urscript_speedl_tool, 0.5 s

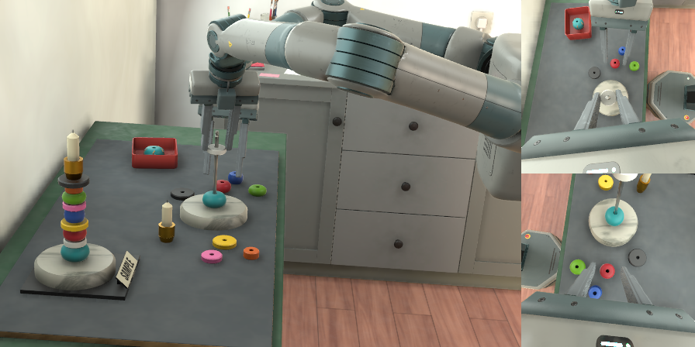R -44 681 1794, -4 92 -39, -100 0 9, 60. L -55 568 1654, -8 92 38, 98 0 19, 37. Camera 743, 2 36 93, 100 -6 0

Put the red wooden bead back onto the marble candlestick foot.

speedl(in_tool([-0.020, 0.000, 0.051, 0.00, 0.00, 0.00]), a=5) # right
rq_move(136) # right
speedl(in_tool([-0.051, 0.000, 0.119, 0.00, 0.00, 0.00]), a=5) # left
rq_move(192) # left
